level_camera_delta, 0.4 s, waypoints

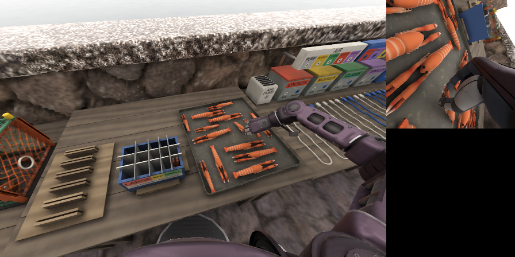R 263 483 377, -13 91 40, -95 0 -32, 10, tips 12 22 105, 13 53 106, 6 37 60, -8 34 53, -18 33 48. Base. Head -1 50. Camera 520, 0 77 64, 100 0 0

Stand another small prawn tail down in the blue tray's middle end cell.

R490403521500500500490t500504500i500496499m500500499r500500500l500500500 B500500500
